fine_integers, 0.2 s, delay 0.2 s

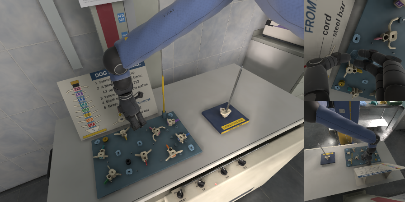R 749 99 45, 0 -1 -100, -96 -27 1, 11, tips 0 -21 159, 15 18 161, -15 8 159. Base. Camera 264 183 616, 69 -27 -67, -44 -89 -9
74913,9914,4509,24964,-18909,74,1106,0,-2065,15902,1517,1816,16074,-1517,767,15897,0,0,0

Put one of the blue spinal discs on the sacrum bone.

75028,9886,4955,24941,-18903,75,0,0,-1827,15754,1517,1354,15867,-1517,730,15858,2,5,-2
